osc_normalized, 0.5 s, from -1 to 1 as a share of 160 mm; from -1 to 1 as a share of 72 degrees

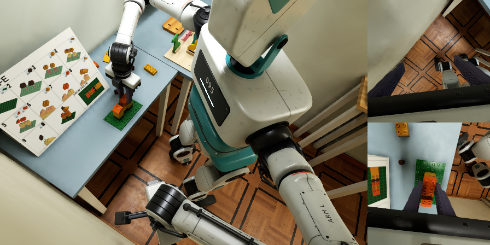R 341 -251 91, 0 0 -100, -64 77 0, 30. L 355 261 235, 0 0 -100, 0 -100 0, 128. Base. Camera 412 307 927, -29 -40 -87, -93 33 16

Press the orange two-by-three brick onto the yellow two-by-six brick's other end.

[0.000, -0.003, -0.116, 0.000, 0.000, 0.000, 0.68, 0.000, 0.000, 0.000, 0.000, 0.000, 0.000, -1.00, 0.000, 0.000, 0.000]
